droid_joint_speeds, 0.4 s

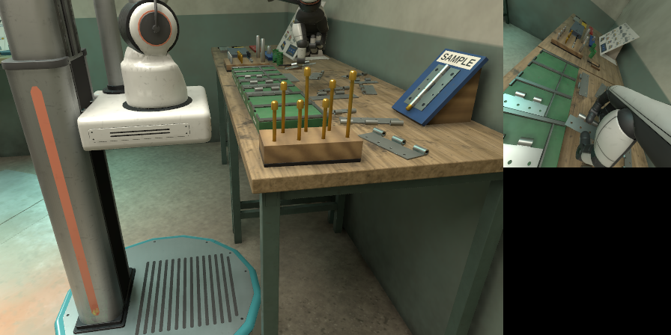R joints -19 11 117 30 44 -93, 514 268 903, -3 -10 -99, 33 94 -10, 10, tips 24 44 155, 26 87 157, 9 64 89, -14 61 80, -31 59 72. Torso joints 471. Base. Camera 165 -906 1118, 13 89 -43, 99 -16 -2

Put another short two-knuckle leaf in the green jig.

[-0.46, -0.17, 0.20, -0.09, -0.11, 0.27, 1.00, 0.000, 0.000, 0.000, 0.000, 0.000, 0.000, 0.000, 0.000, 0.000, 0.000, 0.000, 0.000, 0.000, 0.000, 0.000, 0.000, 0.000, 0.000, 0.000]
